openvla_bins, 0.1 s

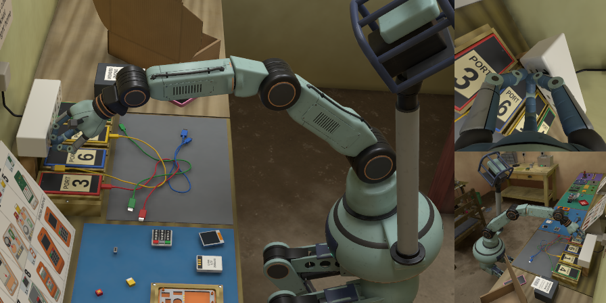R -417 -23 1769, -79 50 34, -34 -83 44, 3, tips 0 -13 146, -1 -1 142, -11 7 146. Base. Camera 1227, 9 -79 -61

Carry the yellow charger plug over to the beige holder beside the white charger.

133 131 130 128 129 127 39 128 125 129 133 131 129 125 130 129 128 128 128
